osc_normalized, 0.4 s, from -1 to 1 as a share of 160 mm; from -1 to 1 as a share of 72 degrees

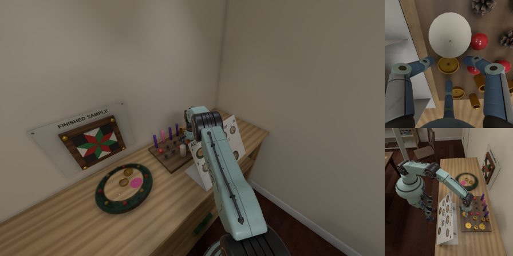R 559 -369 69, 1 0 -100, 81 -58 1, 65, tips 0 -41 147, 35 21 147, -35 20 146. Base. Camera 30 148 782, 56 -57 -60, -71 -70 0

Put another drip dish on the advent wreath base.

[-0.001, -0.028, -0.066, 0.000, 0.000, 0.000, 0.07, 0.000, 0.000, 0.000, 0.000, 0.000, 0.000, 0.000, 0.000, 0.000, 0.000, 0.000, 0.000]
